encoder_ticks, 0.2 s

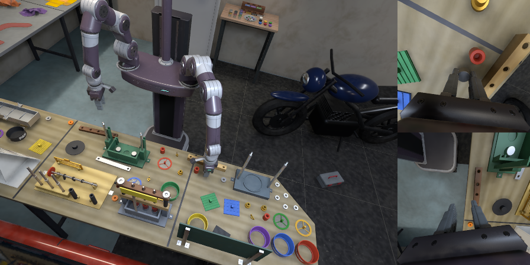R joints 10 13 25 127 0 15 63, 321 -246 182, 0 1 -100, 96 27 1, 36. L joints 31 57 25 72 1 27 74, 443 409 28, -1 0 -100, -96 -27 0, 27. Torso joints 720. Base. Camera 1108 394 1132, -64 -7 -77, -26 96 13
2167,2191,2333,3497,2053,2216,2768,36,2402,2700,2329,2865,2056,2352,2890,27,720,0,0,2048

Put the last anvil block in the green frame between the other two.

2168,2192,2334,3497,2054,2215,2765,36,2387,2643,2330,2903,2058,2369,2903,17,720,0,0,2048
